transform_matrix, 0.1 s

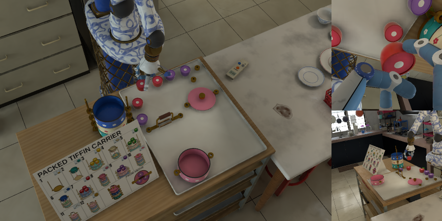R 402 -51 166, 0 -21 -98, -3 -98 21, 48, tips 0 28 102, 31 16 147, -31 15 147. Base. Camera 1308 -420 1419, -49 25 -84, 46 89 -1
matrix: 1.000 -0.030 -0.005 0.402 -0.031 -0.977 -0.212 -0.051 0.002 0.212 -0.977 0.166; gripper: 0.048; thumb: 0.000 0.028 0.102; index: 0.031 0.016 0.147; middle: -0.031 0.015 0.147
base: 0.000 0.000 0.000

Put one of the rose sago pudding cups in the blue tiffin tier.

matrix: 0.962 -0.267 -0.060 0.412 -0.274 -0.938 -0.213 -0.104 0.001 0.221 -0.975 0.192; gripper: 0.033; index: 0.013 0.014 0.143; middle: -0.012 0.014 0.142
